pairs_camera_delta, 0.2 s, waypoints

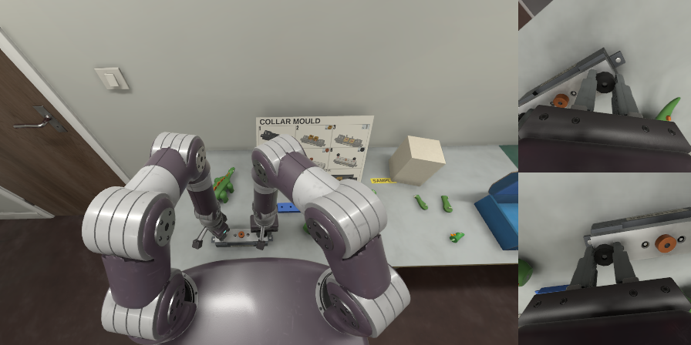R 18 233 869, 0 57 82, -100 4 -3, 28. L -154 237 865, 0 56 83, -78 -51 35, 27. Base. Camera 911, 0 -57 -82

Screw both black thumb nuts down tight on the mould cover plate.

R: position x=+1 y=+2 z=-1 rotation rx=-0.1 ry=+16.1 rz=+22.3 grip=-9 | L: position x=+0 y=+0 z=+1 rotation rx=-0.1 ry=+14.9 rz=+22.5 grip=-8 | base forward=+0 left=+0 turn_left=+0.0
